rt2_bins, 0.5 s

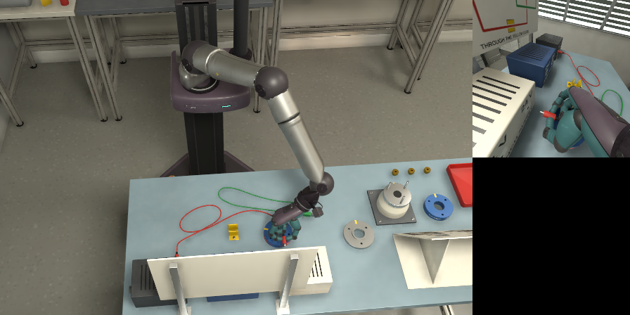R 613 247 35, 44 -2 -90, -4 -100 0, 2, tips 19 34 106, 19 57 107, 6 45 65, -10 42 58, -21 41 52. Base. Camera 1313 33 1471, -59 5 -81, 7 100 1

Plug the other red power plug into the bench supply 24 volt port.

0 146 128 128 129 129 128 255 128 130 127 128 126 128 128 128 126 127 129 127 128 129 127 128 128 128
